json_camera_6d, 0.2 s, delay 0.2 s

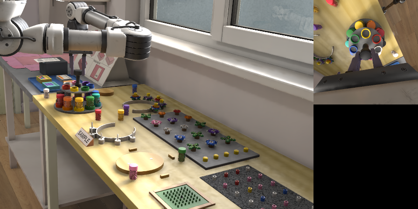R -297 -123 1477, -5 95 31, -99 -1 -14, 30. Base. Camera 488, 5 -95 -31
{"arm": {"position": [-0.297, -0.123, 1.477], "rotation": [0.131, 0.314, -0.940, -0.990, -0.011, -0.141], "gripper": 0.030}, "base": [0.000, 0.000, 0.000]}

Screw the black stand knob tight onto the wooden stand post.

{"arm": {"position": [-0.297, -0.121, 1.478], "rotation": [-0.697, 0.184, -0.693, -0.715, -0.254, 0.652], "gripper": 0.019}, "base": [0.000, 0.000, 0.000]}
